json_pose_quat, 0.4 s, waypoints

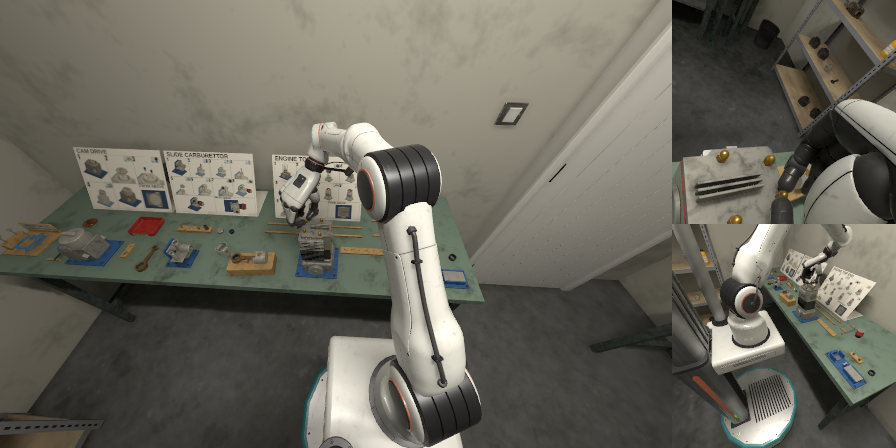R 535 298 1032, -1 0 -100, -74 67 1, 0, tips 24 50 155, 26 79 157, 9 62 105, -14 57 94, -30 56 84. Base. Head 3 49. Camera 20 162 1634, 65 3 -76, 5 -100 0
{"arm": {"position": [0.535, 0.298, 1.032], "rotation": [0.005, 0.407, -0.913, -0.002], "gripper": 0.000, "thumb": [0.024, 0.050, 0.155], "index": [0.026, 0.079, 0.157], "middle": [0.009, 0.062, 0.105], "ring": [-0.014, 0.057, 0.094], "little": [-0.030, 0.056, 0.084]}, "base": [0.000, 0.000, 0.000], "head": [0.053, 0.862]}

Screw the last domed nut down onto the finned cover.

{"arm": {"position": [0.537, 0.294, 1.034], "rotation": [-0.009, 0.147, -0.984, 0.096], "thumb": [0.026, 0.062, 0.150], "index": [0.028, 0.069, 0.151], "middle": [0.009, 0.062, 0.097], "ring": [-0.014, 0.057, 0.087], "little": [-0.029, 0.057, 0.078]}}
